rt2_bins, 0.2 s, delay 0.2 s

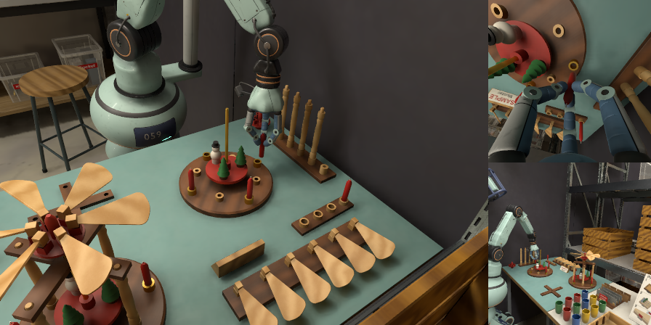R 413 172 912, 13 -10 -99, 21 97 -7, 9, tips 0 -12 146, 12 6 146, -11 6 147. Base. Camera 1016 -296 1432, -65 44 -62, 54 84 4

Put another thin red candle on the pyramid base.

0 128 128 123 128 128 128 255 128 128 128 128 128 128 128 128 128 128 128 128
